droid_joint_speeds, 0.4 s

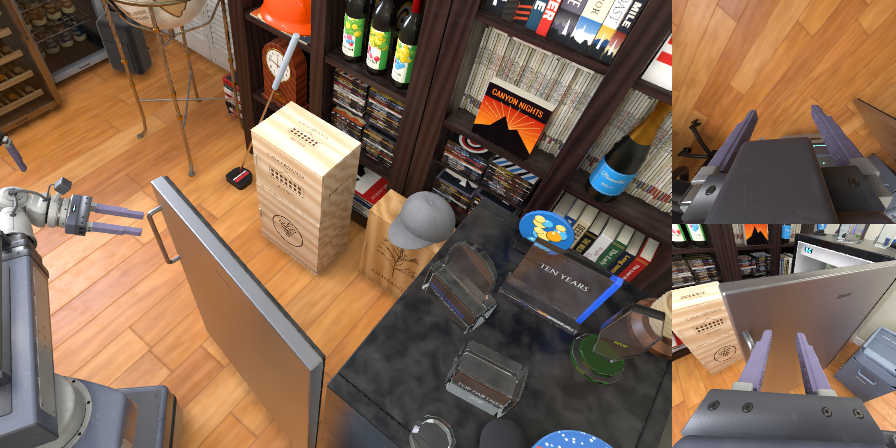R joints -16 11 6 -67 -103 -85, 460 -272 805, 4 -92 -38, -100 -4 0, 35. L joints 0 155 187 0 -90 0, 793 170 657, 0 0 -100, 0 -100 0, 80. Torso joints 406. Camera -228 -603 1697, 59 -11 -80, -10 -99 6

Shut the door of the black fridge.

[0.09, 0.007, 0.008, 0.59, 0.41, -0.17, 0.56, 0.00, 0.000, 0.000, 0.00, 0.00, 0.00, 0.00, 0.000]
